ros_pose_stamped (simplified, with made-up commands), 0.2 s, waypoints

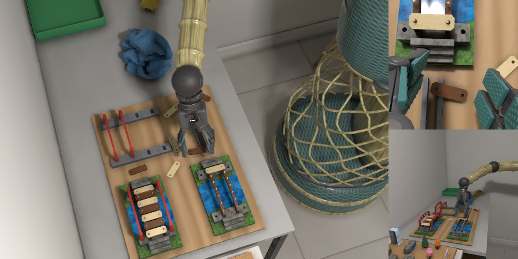R 655 356 872, -13 43 -89, 99 5 -11, 69. Camera 710 1081 2299, -3 -48 -88, -100 3 2
pose: {position: {x: 0.6549, y: 0.3559, z: 0.8724}, orientation: {x: -0.678, y: -0.698, z: -0.115, w: 0.202}}
gripper: {position: 0.0692}

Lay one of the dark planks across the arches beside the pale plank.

pose: {position: {x: 0.6563, y: 0.3542, z: 0.8654}, orientation: {x: -0.681, y: -0.698, z: -0.107, w: 0.196}}
